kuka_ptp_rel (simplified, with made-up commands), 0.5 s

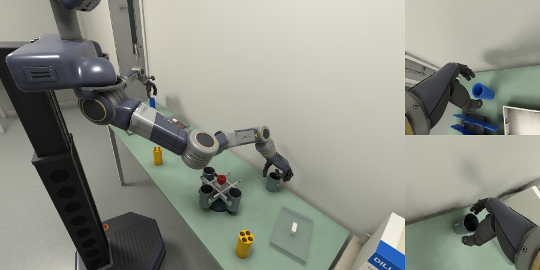R joints 35 69 -81 42 38 -57 58, 689 -396 79, 0 0 -100, 77 -64 0, 70, tips 15 4 125, 24 89 126, 6 89 126, -10 40 66, -22 40 59. L joints 73 56 -35 51 33 -63 -7, 450 707 118, 0 0 -100, -77 -64 0, 62, tips 15 -9 124, 24 -85 125, 6 -86 125, -10 -40 66, -21 -39 60. Torso joints 642. Base. Camera 72 -787 657, 43 74 -51, 88 -48 5

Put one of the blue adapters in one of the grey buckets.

R: PTP_REL {A1 -0.06, A2 -0.03, A3 0.00, A4 -0.04, A5 -0.04, A6 0.02, A7 0.05}
R: GRIP(32.5)
R: SET_thumb({thumb_x 0.1, thumb_y 12.0, thumb_z -0.4})
R: SET_index({index_x -0.5, index_y -11.6, index_z -0.4})
R: SET_middle({middle_x 0.0, middle_y -9.9, middle_z -0.8})
L: GRIP(61.7)
